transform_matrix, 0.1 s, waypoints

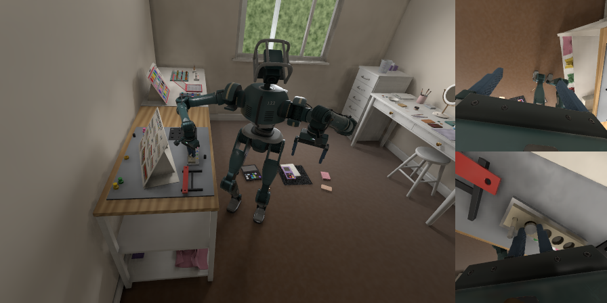R 408 -310 56, -13 4 -99, -26 -97 0, 23. L 478 327 318, 0 0 -100, 0 -100 0, 110. Base. Camera 1379 285 906, -76 -28 -59, -40 92 7
right matrix: 0.958 -0.256 -0.127 0.408 -0.253 -0.967 0.036 -0.310 -0.132 -0.002 -0.991 0.056; gripper: 0.023
left matrix: 1.000 0.000 0.000 0.478 0.000 -1.000 0.000 0.327 0.000 0.000 -1.000 0.318; gripper: 0.110
base: 0.000 0.000 0.000

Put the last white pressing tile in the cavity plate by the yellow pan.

right matrix: 0.957 -0.264 -0.122 0.407 -0.263 -0.964 0.028 -0.310 -0.125 0.005 -0.992 0.053; gripper: 0.020
